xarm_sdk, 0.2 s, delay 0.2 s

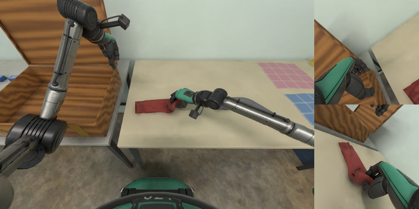R 502 -98 804, 18 18 -97, 68 69 25, 7, tips 16 42 120, 21 64 124, 4 65 123, -13 65 122, -28 67 109. L 584 182 1005, 0 1 -100, -100 -6 0, 51, tips 15 -14 124, 21 -79 125, 4 -80 125, -12 -80 121, -27 -82 109. Base. Head 0 45. Camera 135 0 1286, 61 0 -79, 0 -100 0
right.set_servo_cartesian([502.5, -98.3, 803.9, 165.4, 0.1, 135.4])
right.set_gripper_position(63)
right.move_thumb(16.5, 42.1, 119.6)
right.move_index(20.6, 63.6, 123.8)
right.move_middle(3.6, 64.9, 123.4)
right.move_ring(-12.6, 65.3, 122.1)
right.move_little(-27.8, 67.3, 109.1)
left.set_servo_cartesian([584.4, 181.9, 1005.2, 179.8, 0.3, -86.4])
left.set_gripper_position(448)
left.move_thumb(15.4, -13.9, 124.3)
left.move_index(21.0, -79.3, 125.1)
left.move_middle(3.9, -79.9, 125.3)
left.move_ring(-12.5, -79.8, 121.4)
left.move_little(-27.3, -81.8, 109.4)
base.move(0.0, 0.0, 0.0)
head.move(0.1, 45.0)

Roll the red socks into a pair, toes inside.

right.set_servo_cartesian([505.0, -96.2, 805.1, 168.7, -0.1, 135.4])
right.set_gripper_position(0)
right.move_thumb(17.0, 49.0, 117.9)
right.move_index(20.1, 54.1, 122.2)
right.move_middle(4.7, 58.6, 122.2)
right.move_ring(-12.6, 59.4, 121.1)
right.move_little(-27.9, 61.1, 109.1)
left.set_servo_cartesian([584.5, 181.9, 1005.1, 179.8, 0.3, -86.4])
left.move_thumb(15.2, -13.5, 124.4)
left.move_index(21.1, -79.8, 125.4)
left.move_middle(4.0, -80.6, 124.9)
left.move_little(-27.2, -82.0, 109.3)
base.move(0.1, 0.1, 0.0)
